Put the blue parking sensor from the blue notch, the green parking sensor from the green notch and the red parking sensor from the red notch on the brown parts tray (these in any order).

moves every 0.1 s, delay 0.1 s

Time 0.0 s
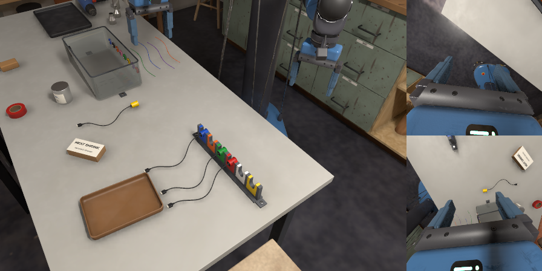C546 R462615459498600490415493448094e486586535 L575638433497599489414503550094e593607513

hold
B502501497
B506502488
B512504476
B517506464
B522507455
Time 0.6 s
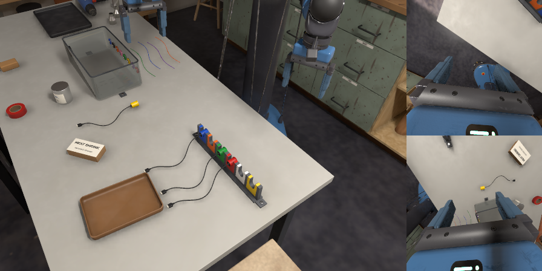C546 R453615462497599490411493454094e481586536 L564638428496599489417503556094e587607506

B526508447
B529509442
R499500500 B530509439
B530509438
B529509440
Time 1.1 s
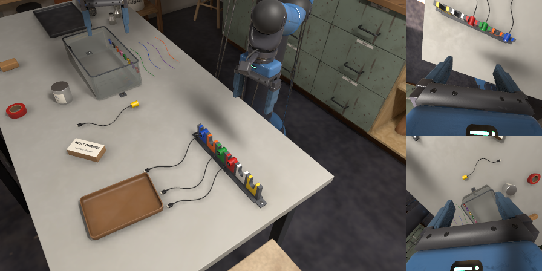C546 R423615472495600492403493475094e467586539 L523639415494599490432503573094e564606487

B527509445
B523507453
L501499501 B518506461
B513505471
B508503483
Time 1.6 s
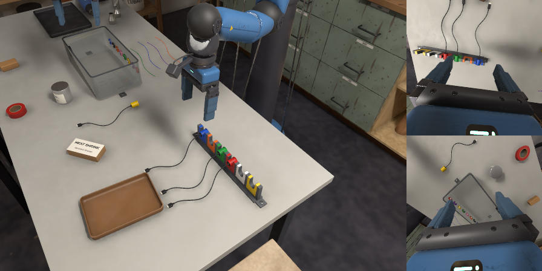C546 R403616484494600493401494491094e459586543 L493639412493599491444503583094e546606477

hold
hold
hold
hold
hold
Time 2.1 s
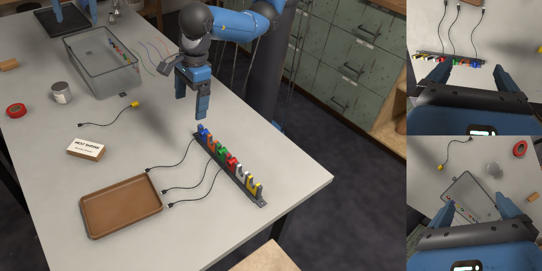C546 R402615487494600492401493493094e457586544 L491638412492599491446503584094e542606476

hold
L509499499497500501460
L521498498494500503460
L534497497491500505460
L544496496487500506460
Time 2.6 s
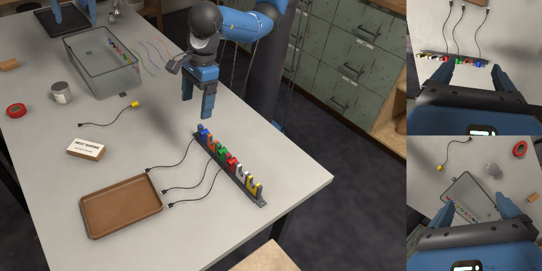C546 R401615486494600493400493493094e457586544 L499638411488598483446508584070e549609481

L549495495485500506466
L548494495486500506500
L538495496489500505500
L526496497492500503500
L513498498495500502500
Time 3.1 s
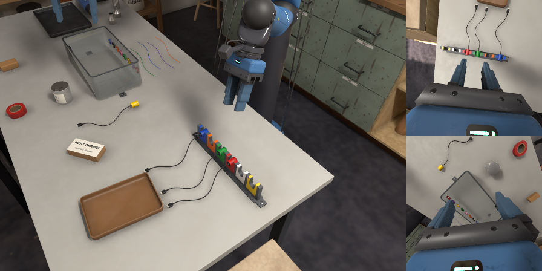C546 R402615486494600492401493493094e457586544 L520635409479590463444520581036e562613497

hold
hold
hold
hold
R500503500e500504500 L500503501e500504499
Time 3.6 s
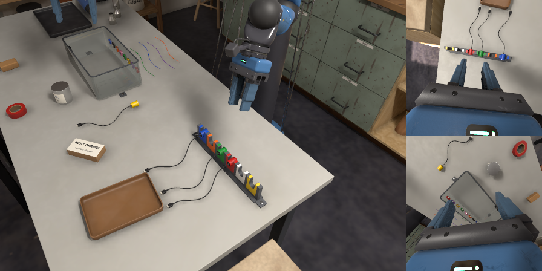C546 R401615486494600493401493493094e457586544 L522635409478589460444522580036e563613500

R500510500e500510500 L500510501e500510499
R500517500e500517500 L500517500e500517499
R500523500e501521501 L500523500e500520500
R500526500e501523501 L500526500e500521501
R500524500e501522501 L500524500e500521501
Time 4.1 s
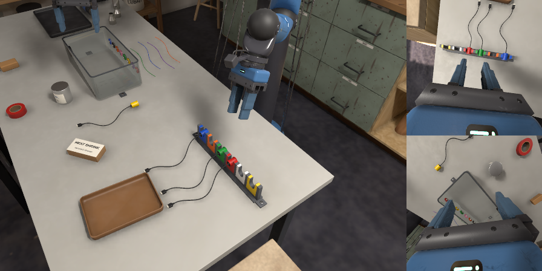C546 R401626486494600493401493493094e457596544 L522645409478589460444522580036e564622501

R500520500e500521500 L500520500e500521499
R500520500e500521500 L501520501e500521499
R500521500e500521500 L501521501e500521500
R500521501e500521500 L500521500e500521499
R500520500e500521500 L500520500e499521499
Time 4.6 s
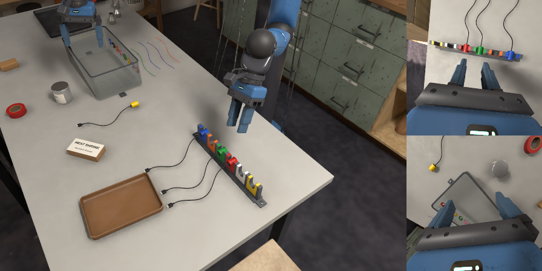C546 R401637486494600493401493493094e457605544 L522656409478589460444522580036e564631501

R500520500e500521500 L500521500e500521499
R501518500e500520500 L500518500e499521498
R501512500e499518499 L500512500e499519497
R500505500 L500505500e499511497
hold
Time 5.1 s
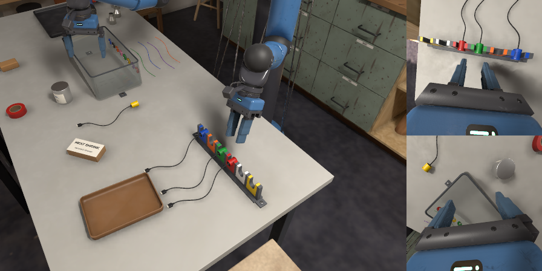C546 R402646486494600492401493493094e457616544 L522665409478589460444522580036e563643501

hold
hold
hold
L497507498
L494513496
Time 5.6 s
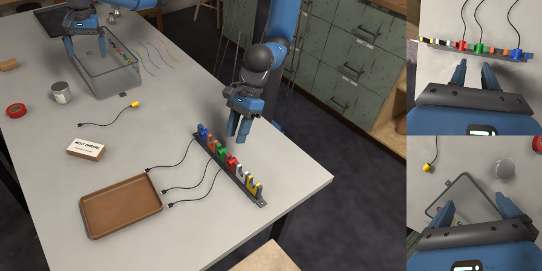C546 R402646486494600492401493493094e457617544 L521666408478589460444522580036e563644500

L492516495
L492517495
L493513496
L495508497500500500500
L498504498
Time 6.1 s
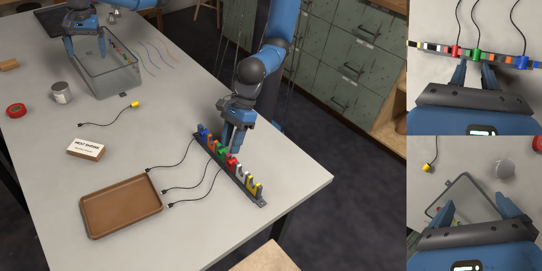C546 R401646486494600493401493493094e457617544 L518674406478589460444522580036e563644499

hold
hold
L500499501500500500475
hold
hold
hold
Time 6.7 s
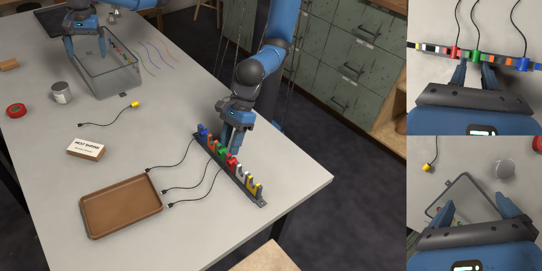C546 R402646486494600493401493493094e457617544 L517674406478589460444522580036e563644499

hold
hold
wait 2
L500492500
L500482500
L499471499
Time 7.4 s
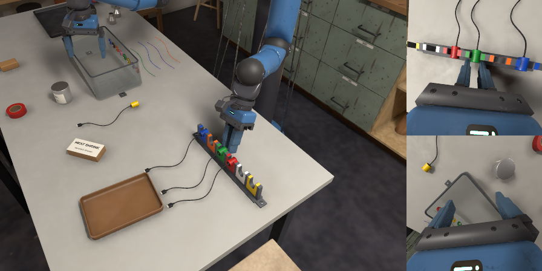C546 R402646486494600493401493493094e457617544 L518673406478589460444522580021e562644499

L495464497
L483460490499500501500
L473460483498500503500
L468460479498500503500
L467460479498500503500
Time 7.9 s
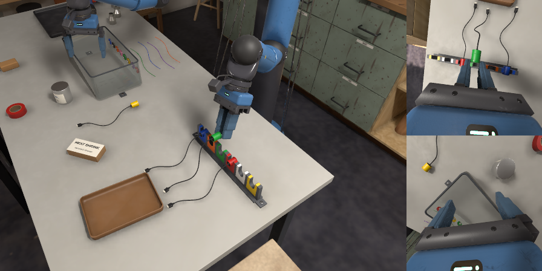C546 R402646486494600492401493493094e457617544 L511654402476588459443522579021e556642487

L467461480498500504500
L467461480498500504500
L464464479497500504500
L460470478498501504500
L456479478500501504500
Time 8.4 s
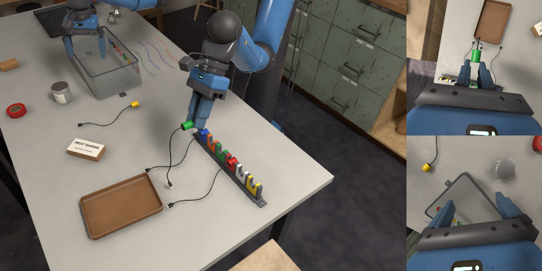C546 R402646486494600493401493493094e457617544 L490631389470584455442521579021e539632464

L452487478501502505500
L451495479502502505500
L453500480502502505500
L457502482501502504500
L463502484501502504500
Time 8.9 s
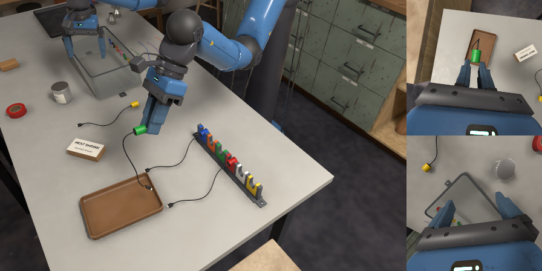C546 R401646486494600493401493493094e457617544 L466627378463583459443515581021e528622455

L470501488501502503500
L476501491501501503500
L483501493
L490501495500501501500
L496501498
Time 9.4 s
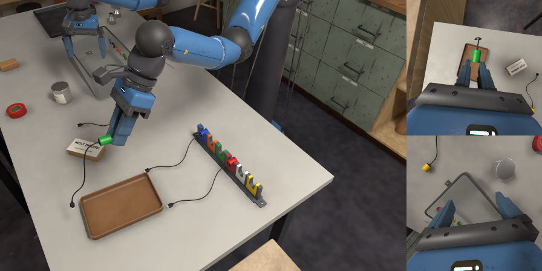C546 R401646486494600493401493493094e457617544 L450627371458582461444510582021e521613449

hold
hold
hold
hold
hold
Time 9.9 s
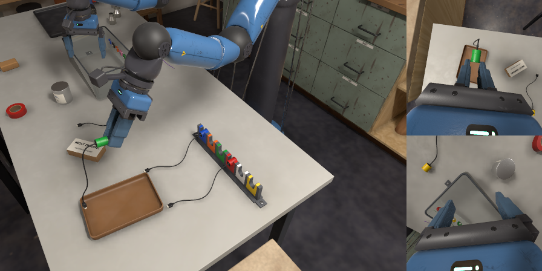C546 R402646486494600493401493493094e457617544 L449627370457582462445510583021e520613449

hold
hold
L500499500
hold
hold
